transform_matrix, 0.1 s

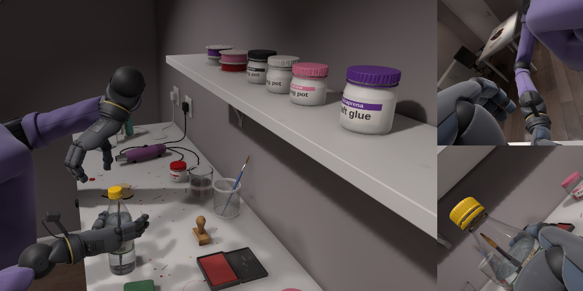R 548 161 123, -13 99 -4, 99 13 1, 83, tips 17 -11 104, 26 95 105, 7 95 105. L 522 112 268, 1 -2 -100, 23 97 -2, 51, tips 18 -7 105, 26 -73 106, 7 -73 106. Camera 1053 -447 622, -36 85 -38, 92 40 1
right matrix: -0.012 0.991 -0.130 0.548 0.034 0.130 0.991 0.161 0.999 0.007 -0.035 0.123; gripper: 0.083; thumb: 0.017 -0.011 0.104; index: 0.026 0.095 0.105; middle: 0.007 0.095 0.105
left matrix: -0.973 0.231 0.013 0.522 0.231 0.973 -0.024 0.112 -0.018 -0.021 -1.000 0.268; gripper: 0.051; thumb: 0.018 -0.007 0.105; index: 0.026 -0.073 0.106; middle: 0.007 -0.073 0.106

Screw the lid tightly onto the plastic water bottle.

right matrix: -0.011 0.991 -0.130 0.547 0.035 0.130 0.991 0.161 0.999 0.006 -0.036 0.123; thumb: 0.017 -0.012 0.104; index: 0.026 0.093 0.106; middle: 0.007 0.093 0.106
left matrix: -0.973 0.231 0.011 0.515 0.230 0.973 -0.026 0.104 -0.016 -0.023 -1.000 0.273; gripper: 0.050; thumb: 0.017 -0.007 0.105; middle: 0.007 -0.074 0.106
